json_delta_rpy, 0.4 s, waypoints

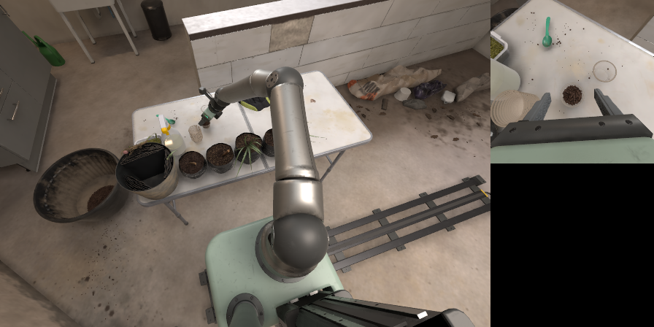R 747 97 693, 40 39 -83, 69 -72 0, 84. Base. Camera -4 129 1475, 48 -15 -86, -31 -95 0

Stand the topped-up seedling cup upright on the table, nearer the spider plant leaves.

{"arm": {"position": {"x": 0.1, "y": 0.0, "z": 0.0}, "rotation": {"roll": 0.0, "pitch": -0.1, "yaw": -0.2}}, "base": {"forward": 0.0, "left": 0.6, "turn_left": 0.0}}
